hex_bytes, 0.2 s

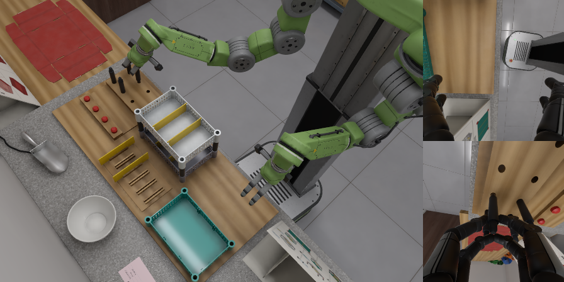R -228 1058 888, -39 89 23, -51 0 -86, 12, tips 18 -14 146, 18 14 146, -18 6 142, -18 -5 142. L 248 1052 431, -4 100 5, 74 0 67, 126, tips 18 91 134, 18 -92 135, -18 -91 135, -18 92 135. Base. Camera 1184, 6 88 48, 100 -6 0

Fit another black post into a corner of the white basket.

71480B6317B27FC767FFA8007CD80D80083382580083481A8007CB81C800800800800800800000800800800800800800800800800800800800800800800
